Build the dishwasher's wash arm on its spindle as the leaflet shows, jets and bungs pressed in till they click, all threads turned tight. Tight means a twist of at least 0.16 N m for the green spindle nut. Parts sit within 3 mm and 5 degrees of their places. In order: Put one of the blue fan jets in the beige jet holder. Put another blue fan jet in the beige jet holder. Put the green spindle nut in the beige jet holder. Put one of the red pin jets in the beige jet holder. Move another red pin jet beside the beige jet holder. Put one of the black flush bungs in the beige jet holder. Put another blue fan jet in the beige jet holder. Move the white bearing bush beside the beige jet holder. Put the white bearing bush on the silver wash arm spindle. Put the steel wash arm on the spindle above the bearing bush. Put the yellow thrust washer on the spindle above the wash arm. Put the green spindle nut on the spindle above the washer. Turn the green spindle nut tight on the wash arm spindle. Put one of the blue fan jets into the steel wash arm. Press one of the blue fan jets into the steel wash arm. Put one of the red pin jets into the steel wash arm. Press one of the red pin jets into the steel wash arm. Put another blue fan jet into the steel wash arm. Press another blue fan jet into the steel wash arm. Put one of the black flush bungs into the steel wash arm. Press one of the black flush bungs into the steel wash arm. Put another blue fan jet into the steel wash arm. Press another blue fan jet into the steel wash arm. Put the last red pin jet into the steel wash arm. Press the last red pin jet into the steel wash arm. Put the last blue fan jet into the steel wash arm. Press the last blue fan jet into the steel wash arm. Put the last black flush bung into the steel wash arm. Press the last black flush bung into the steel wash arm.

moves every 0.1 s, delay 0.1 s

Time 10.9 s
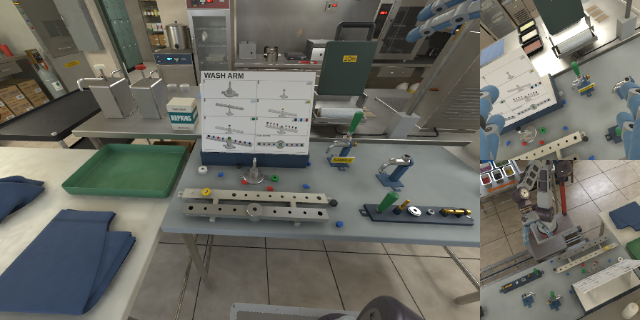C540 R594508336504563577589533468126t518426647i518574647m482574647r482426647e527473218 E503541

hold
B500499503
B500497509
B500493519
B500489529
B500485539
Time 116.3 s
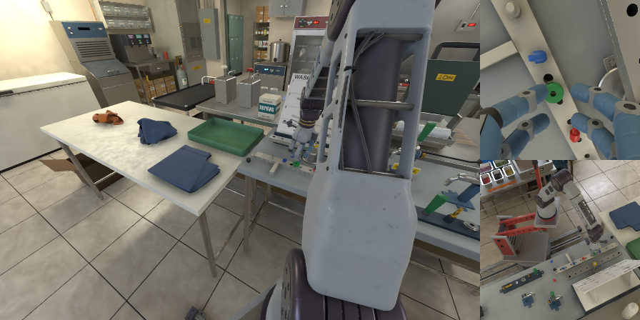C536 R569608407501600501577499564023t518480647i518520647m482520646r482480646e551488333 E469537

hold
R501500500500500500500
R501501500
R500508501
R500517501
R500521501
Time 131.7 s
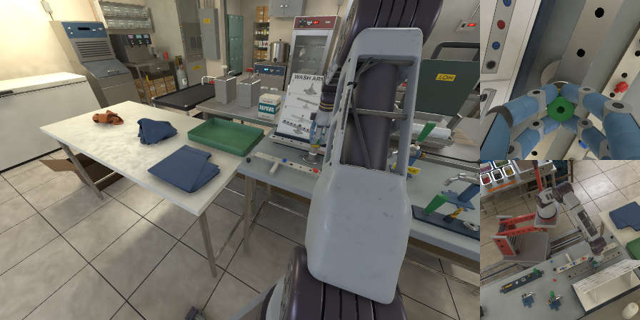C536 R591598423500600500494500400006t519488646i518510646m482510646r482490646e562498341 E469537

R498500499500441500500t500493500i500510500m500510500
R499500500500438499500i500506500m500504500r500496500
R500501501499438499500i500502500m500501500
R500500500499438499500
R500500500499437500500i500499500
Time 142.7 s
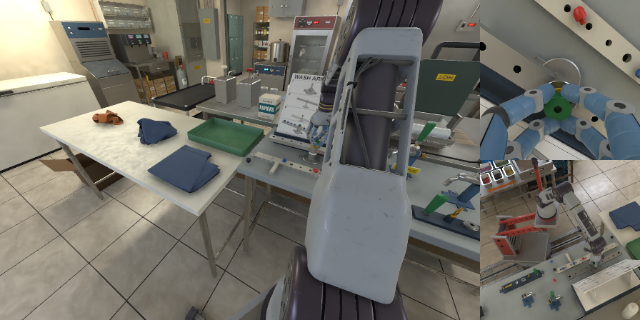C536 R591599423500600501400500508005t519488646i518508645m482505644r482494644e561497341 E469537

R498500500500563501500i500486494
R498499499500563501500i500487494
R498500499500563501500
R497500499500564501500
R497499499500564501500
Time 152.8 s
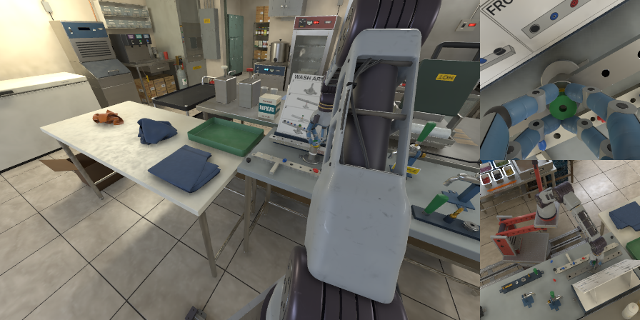C536 R591599423500600501568501427007t519491645i518514647m482508645r482493645e562497341 E469537

R499501501499445499500t499496502i500498500m500504502r500497502
R500501501500462499500t499498501i500498499m500503501r500498501
R500500501500483500500t500506499i500489497m500493498r500508498
Rt500511496i500483493m500486494r500515493
R500501502t500512495i500479491m500482493r500518492
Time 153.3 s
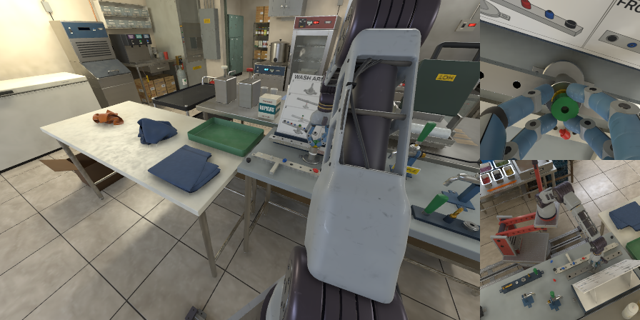C536 R590599423499600500598500481009t518489645i518514646m482510645r482492645e562498342 E469537

Rt500509496m500484493
R499500502501501500500t500506497i500483492m500484493r500513494
R498499502501517500500t500506497i500483492m500485493
R498499502501538500500
R498499502501552501500
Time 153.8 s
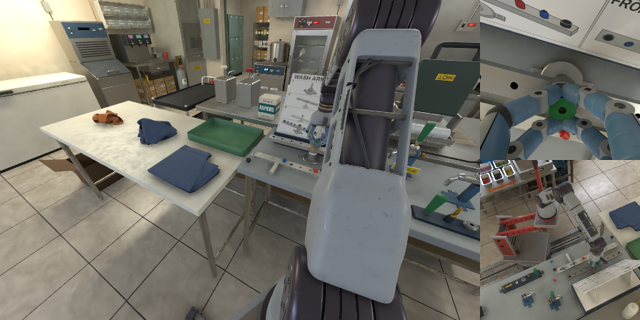C536 R591599423500600500594500466000t519495643i518509645m482507644r482498643e562498341 E469537

R498499502501554501500m500484493
R498499501500538501500t499506498
R498499501500518500500
Rr500512495
Ri500484493r500511495
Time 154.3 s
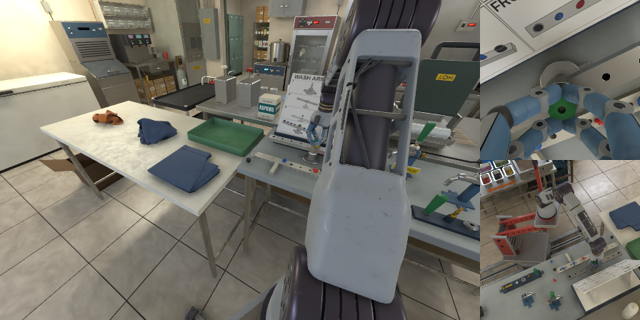C536 R591599423500600500557500418000t519495644i518508645m482506644r482497643e562498341 E469537

Ri500485493m500486493
R497500501t499502499i500489495m500491496r500506497
R497500501500499500500t499493502i500500499m500502500r500494501
R497499501500482500500t499486503i500509501m500512502r500484503
R498499501500462500500t500485503i500511501m500514502r500483503
R498499500500449500500t500487502i500510501m500515502r500484503
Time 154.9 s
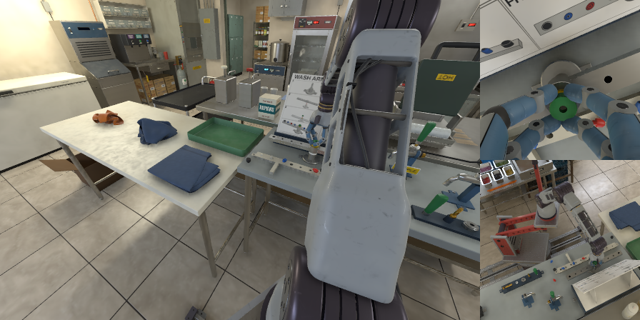C536 R590599423500600500575500434017t518484646i518517646m482513646r482486646e562498341 E469537

R500500500500447499500t500500501i500502500m500503501r500499501
R500500500500462499500t500505500i500501500m500501500r500504500
R500500500500483500500m500499500
Rt500506500m500501500r500506500
Rt500506500r500505500
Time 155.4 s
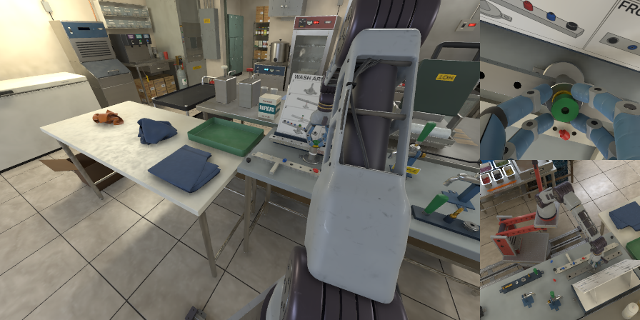C536 R590599423499600500598501482018t518486647i518520647m482519647r482486647e561497341 E469537

Rt500503500i500499500m500499500r500502500
Rt500504498i500492498m500492498r500506498
Rt500508496i500485495m500484495r500512495
Rt500512494i500479492m500478492r500518491
Rt500511495i500483493m500480492r500516492
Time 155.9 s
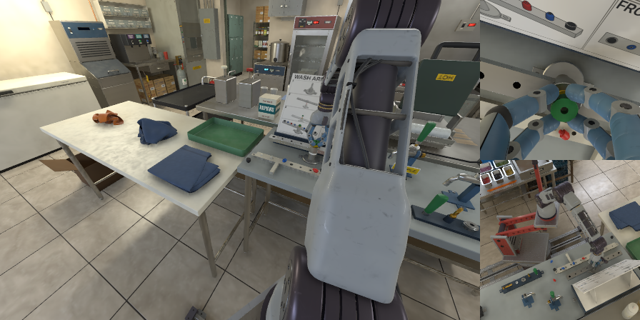C536 R590599423499600500598501481000t519496644i518510644m482512645r482495644e562497341 E469537

hold
Rt500507497i500487495r500513494
R499499501500501500500m500485493
R499499501500517500500
R499499501500538500500t499505498m500485494
R499499501500552501500t499504498i500489495m500486494r500510495
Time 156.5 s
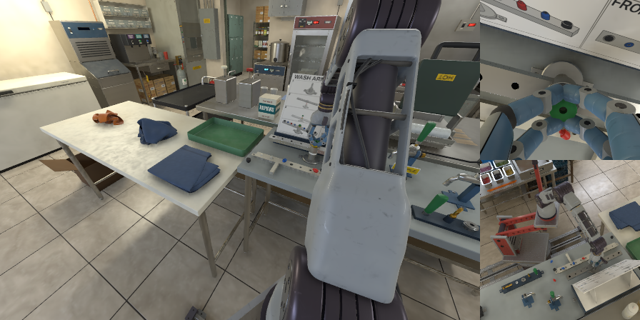C536 R591599423500600500594500466000t519498643i518508644m482510645r482497643e562498341 E469537

R499500501501554501500t499503499i500491496m500488495r500509496
R498500500501539500500t499502499i500492497m500489496r500507497
R498499500500518500500i500495498m500490496r500505498
Rt500503499i500497499m500491497r500503499
R498500499t500503499i500499500m500492497r500501500
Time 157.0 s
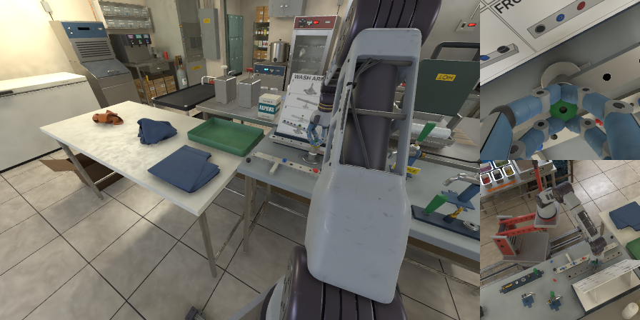C536 R591599423500600500557500418000t519496644i518507644m482511646r482498644e562498341 E469537

Rm500493498
Rt500501500i500499500m500497499r500501500
R498500499499500500500t499500500i500500499m500500499r500500499
R498500499499484500500t500499500m500500499
R498501498499463500500i500501500m500501500r500499500
R498500497500449500500t500498500i500501500r500499500
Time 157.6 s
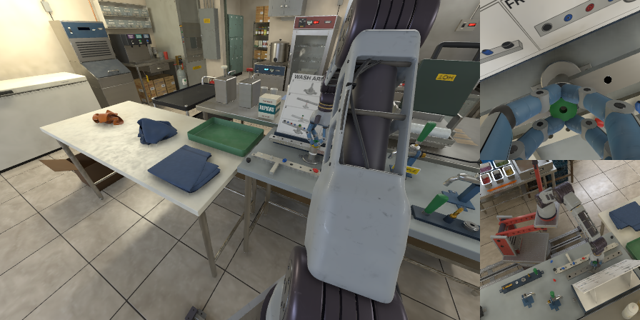C536 R591599423500600500575500434000t519495645i518510645m482512645r482496644e562498342 E469537

R499500498500447500500t499496502i500503502m500502501r500495502
R499501499500462500500i500502501m500498501
R499501499499483500500m500501500r500499500
Rt500504498i500492497m500493497r500507497
R499501500500501500500t500509496i500485494m500488494r500513494
